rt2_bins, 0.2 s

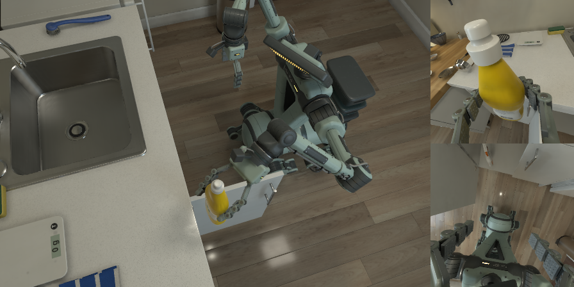R 407 20 949, 0 0 -100, 0 -100 0, 116. L 617 492 1063, 79 33 -51, 39 -92 0, 75. Camera 687 717 1839, -14 -44 -89, -96 29 1

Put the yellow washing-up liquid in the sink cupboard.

0 128 128 128 128 128 128 0 104 100 116 129 129 130 110
